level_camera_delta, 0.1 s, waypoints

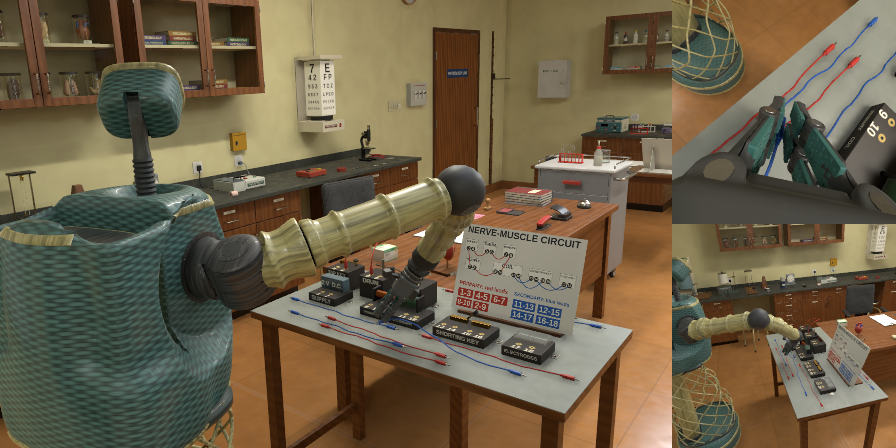R 119 728 1744, -58 81 11, 17 -1 98, 11. Base. Camera 817, -1 24 97, 100 4 0

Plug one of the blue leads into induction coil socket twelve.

R491495503499492493489 B500500500
